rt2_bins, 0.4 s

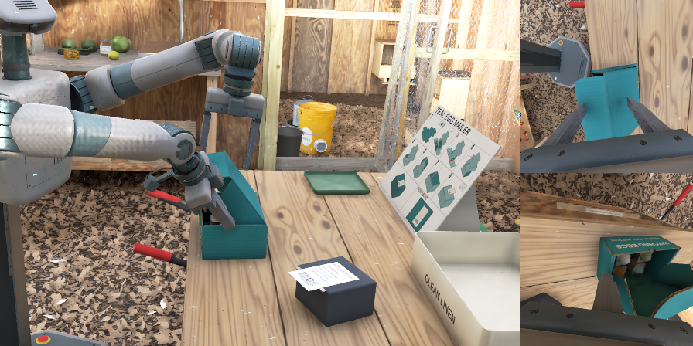R 652 -115 946, 29 52 -81, -36 84 41, 0. L 597 7 1044, -13 -5 -99, 91 39 -14, 95. Base. Camera 1038 -1306 1510, -24 91 -33, 96 27 5

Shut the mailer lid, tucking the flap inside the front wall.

0 128 128 123 128 128 128 254 126 127 105 134 114 128 107 128 128 128
